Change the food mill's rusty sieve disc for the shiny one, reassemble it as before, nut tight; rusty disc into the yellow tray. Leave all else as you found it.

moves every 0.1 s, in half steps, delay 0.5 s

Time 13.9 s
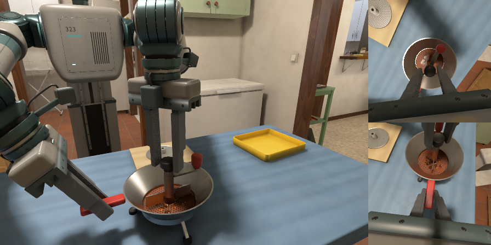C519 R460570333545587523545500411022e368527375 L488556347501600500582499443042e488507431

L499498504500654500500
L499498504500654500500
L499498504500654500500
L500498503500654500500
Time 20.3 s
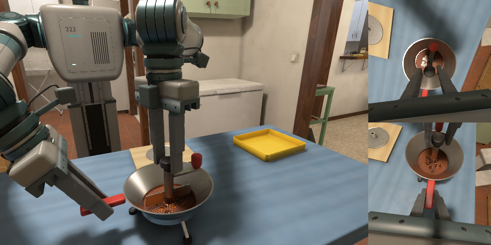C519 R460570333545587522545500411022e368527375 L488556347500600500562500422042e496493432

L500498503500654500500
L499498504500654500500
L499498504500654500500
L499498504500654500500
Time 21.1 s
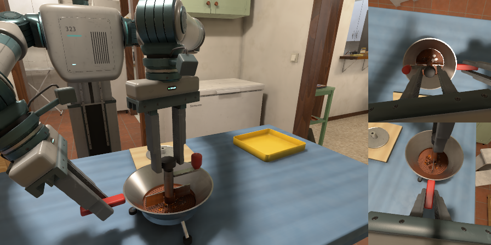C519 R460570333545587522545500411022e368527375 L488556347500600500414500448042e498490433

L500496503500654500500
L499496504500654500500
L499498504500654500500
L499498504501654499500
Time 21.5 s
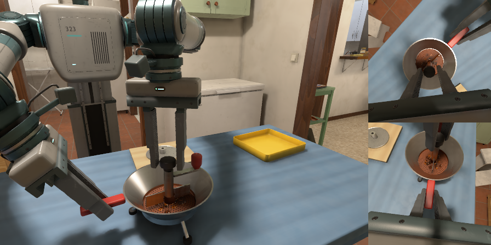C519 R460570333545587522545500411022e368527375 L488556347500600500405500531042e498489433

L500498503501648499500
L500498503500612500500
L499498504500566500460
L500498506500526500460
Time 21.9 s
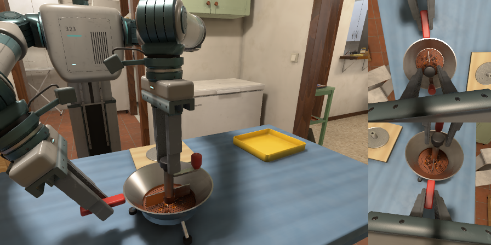C519 R460570333545587522545500411022e368527375 L488556347500600500460500592042e498488433

L500498506500508500490
L499498504500502500490
L499498504500494500490
L499498504500456500500
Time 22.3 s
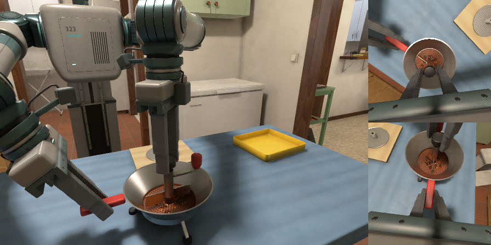C519 R460570333545587522545500411022e368527375 L488556347500600500539500592042e498487433

L499498504500410500500
L499498504500372500500
L499498504500354500500
L499498504500348500500
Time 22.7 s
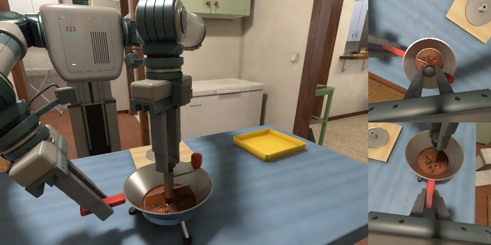C519 R460570333545587522545500411022e368527375 L488556347500600500549500587032e498487433

L499498504499348501500
L499498504499346501500
L500498503499346501500e489514494
L500498503500346500500
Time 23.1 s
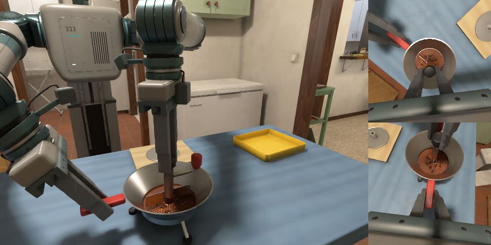C519 R460570333545587522546500411022e368527375 L488556347501600500514500599032e498487433

L500498503500346500500
L500498503500346500500
L500498503497346500500
L500498503499346499500
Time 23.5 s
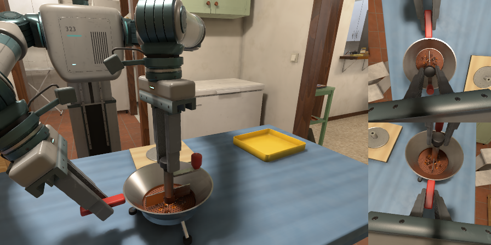C519 R460570333545587522546500411022e368527375 L488556347500600500436500577032e498488433

L500498503499346499500
L500498503500346500500
L500498503499346499500
L501498504499346499500
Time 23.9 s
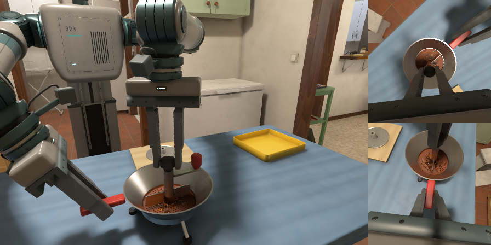C519 R460570333545587522545500411022e368527375 L488556347500600501400500502032e497489432

L501498504499346499500
L501498504500344500500
L501498504500344500500
L501498504500348500500
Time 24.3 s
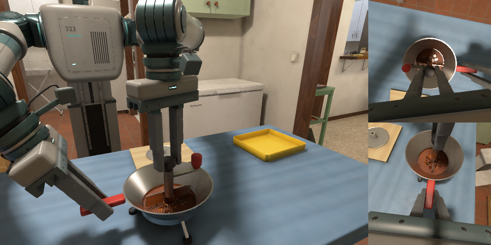C519 R460570333545587522545500411022e368527375 L488556347500600500432500426032e497490432

L501498504499366499500
L501498504499390499500
L501498504500408500500
L500498506500418500500e484522493
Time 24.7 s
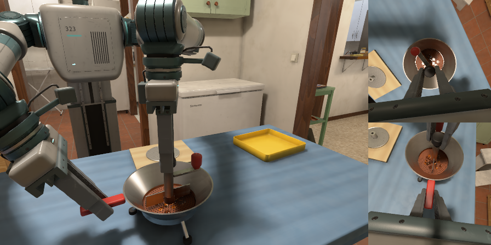C519 R460570333545587522545500411022e368527375 L488556347500600500511500401032e497491433

L500498506500440500500
L500498506499464499500
hold
hold
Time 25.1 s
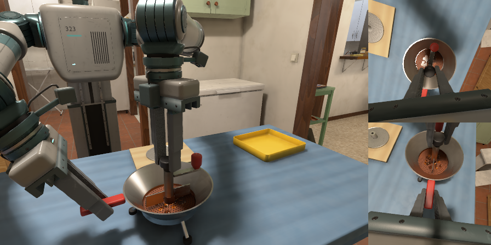C519 R460570333545587522546500411022e368527375 L488556347500600500577500436032e497491433

hold
hold
L501498504500500500510
hold
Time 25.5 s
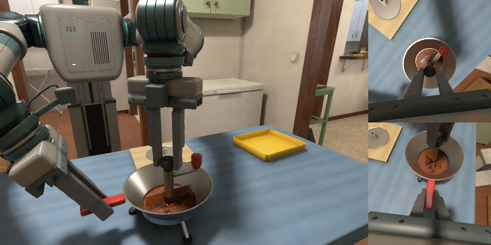C519 R460570333545587523546500411022e368527375 L488556347500600500595500468032e497494433

hold
hold
L497498503500520500500
L497498503500562500500
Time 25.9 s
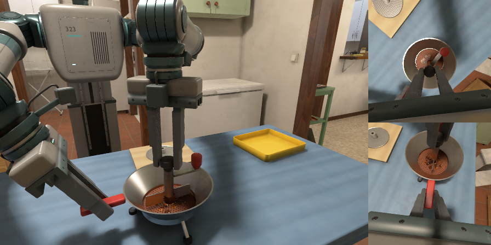C519 R460570333545587523546500411022e368527375 L488556347500600500596500471032e497494433

L499498504500606500500
L499498504499636499500
L501498504499650499500
L499498504500654500500
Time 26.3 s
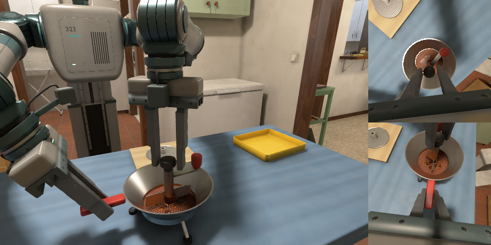C519 R460570333545587523546500411022e368527375 L489556347500600500596500470042e497494433

L500498503500654500500
L499498504500654500500
L499498504500654500500
L501496504500654500500
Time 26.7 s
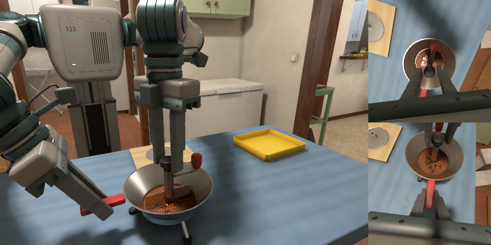C519 R460570333545587523546500411022e368527375 L488556347500600500566500425042e497493433

L501498504500654500500
L500496503500654500500
L499498504500654500500
L499498504500654500500
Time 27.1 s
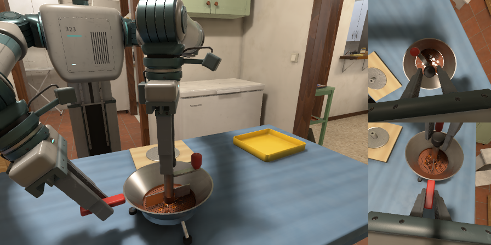C519 R460570333545587522545500411022e368527375 L488556347500600500487500401042e497492433

L499498504500654500500
L500498503500654500500
L500498503500654500500
L500498503500654500500
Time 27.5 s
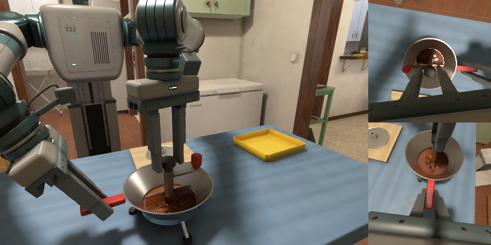C519 R460570333545587522545500411022e368527375 L489556347500600500417501445042e497491433

L499498504500654500500
L500498506500654500500
L501496504501654501500
L501496504501654501500
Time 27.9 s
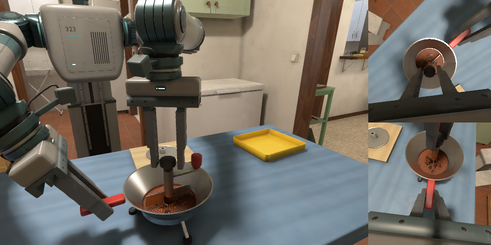C519 R460570333545587522546500411022e368527375 L488556347501600500404501526042e497489433

L500496503501654501500
L499498504500640500500
L499498504500598500500
L499498504500552500460
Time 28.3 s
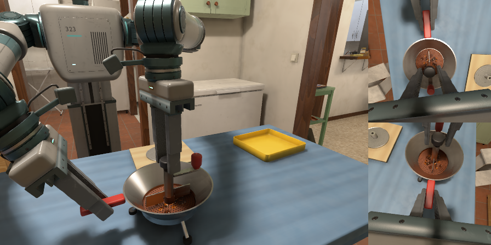C519 R460570333545587522546500411022e368527375 L488556347501600500456500590042e498489433

L500498503500520500460
L501498504500506500490
L501498504500500500490
L501498504500486500490
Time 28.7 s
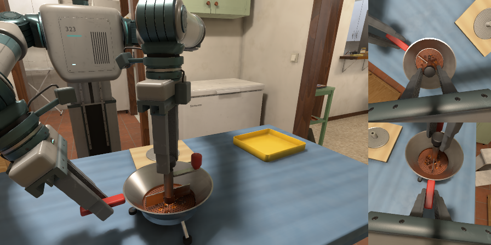C519 R460570333545587523546500411022e368527375 L488556347500600500536500593042e498488433

L501498504500442500500
L501498504500398500500
L500498503499364499500
L500498503499352499500
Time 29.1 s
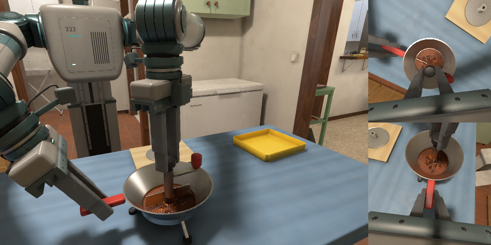C519 R460570333545587523546500411022e368527375 L488556347500600500549500587032e498488433

L500498503499346499500
L500498503499346499500
L501498504499346499500
L501498504499346499500
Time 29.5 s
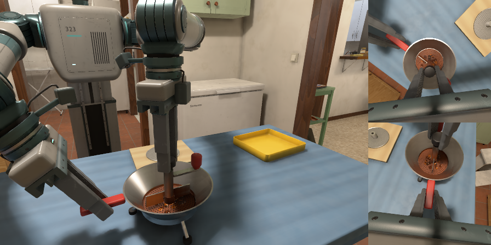C519 R460570333545587523546500411022e368527375 L488556347500600500519500598032e498488432

L501498504499346499500
L501498504499346499500
L500498503499346499500
L500498503499346499500
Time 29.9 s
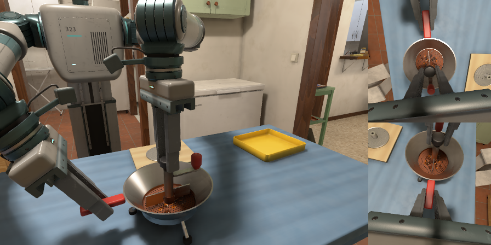C519 R460570333545587523546500411022e368527375 L488556347500600501439500579032e497488432

L500498503499346499500
L501498504499346499500e490516496
L501498504500346500500
L501498504500346500500
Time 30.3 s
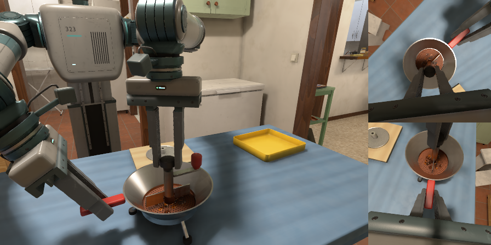C519 R460570333545587523546500411022e368527375 L488556347500600500400500507032e498488433

L501498504500344500500
L501498504500344500500
L501498504500344500500
L501498504500346500500
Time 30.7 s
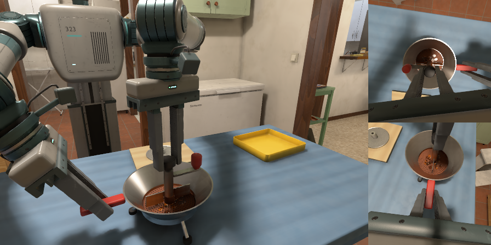C519 R460570333545587523546500411022e368527375 L488556347500600500429500429032e498489433

L501498504500352500500
L501498504500374500500
L501498504500394500500
L501498504500410500500
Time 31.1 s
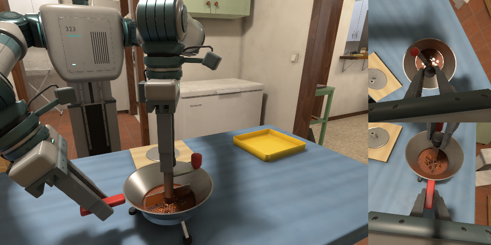C519 R460570333545587523545500411022e368527375 L488556347500600500507500400032e498491433

L501498504500424500500e482518490
L501498504500448500500
hold
hold
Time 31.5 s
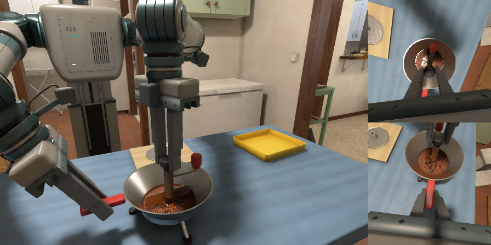C519 R460570333545587523545500411022e368527375 L488556347500600500575500434032e498492433

hold
hold
L500498506500500500510
hold
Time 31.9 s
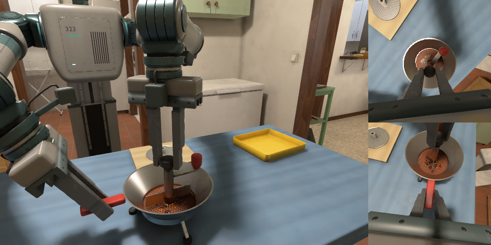C519 R460570333545587522545500411022e368527375 L488556347500600500595500468032e497494433

L499498504500502500500
L497498503500534500500
L497498503500578500500
L500498503500620500500
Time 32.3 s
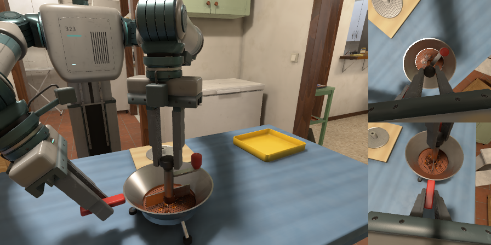C519 R460570333545587522545500411022e368527375 L488556347500600500595500470037e497495433

L500498503500642500500
L500498503500648500500
L499498504500650500500
L499498504500650500500
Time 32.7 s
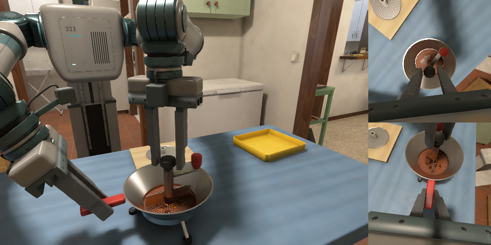C519 R460570333545587522545500411022e368527375 L488556347500600500593500463042e497495433

L500498506500652500500
L501498504500652500500
L500498503500652500500
L500496503500650500500
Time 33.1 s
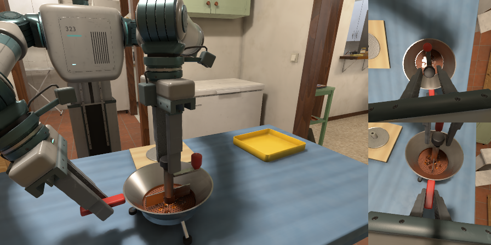C519 R460570333545587522545500411022e368527375 L489556347500600500542500409042e497493433

L499496504500650500500
L499496504499652501500
L500498506500652500500
L500498503500652500500
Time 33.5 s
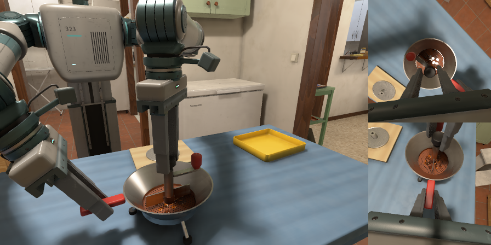C519 R460570333545587522545500411022e368527375 L488556347500600500461501408042e497492433

L500498503500650500500
L500498503500650500500
L499498504500650500500
L500498506500652500500
